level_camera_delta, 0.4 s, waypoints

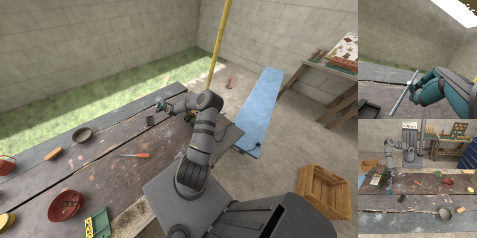R -155 665 644, -50 83 23, -9 -31 95, 1, tips 10 28 104, 13 46 106, 5 37 53. Base. Head -38 52. Camera 1559, 0 78 62, 100 0 0

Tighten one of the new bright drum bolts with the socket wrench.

R509511495493531530499t502513495i502486494m500500500 B500500500 E500500
